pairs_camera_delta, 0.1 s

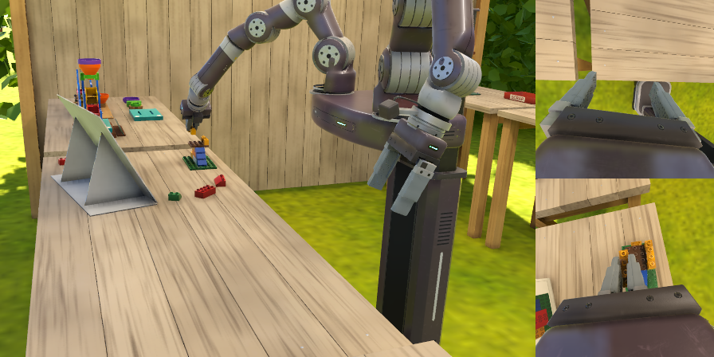R -266 -184 1952, -26 50 83, 94 -7 34, 14. L 208 26 961, -42 87 28, -21 -39 90, 94. Base. Camera 543, 3 -96 -29

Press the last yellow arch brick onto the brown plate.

R: position x=+0 y=+8 z=+18 rotation rx=+0.8 ry=+2.0 rz=+0.6 grip=-14 | L: position x=+0 y=+0 z=+0 | base forward=+0 left=+0 turn_left=+0.0
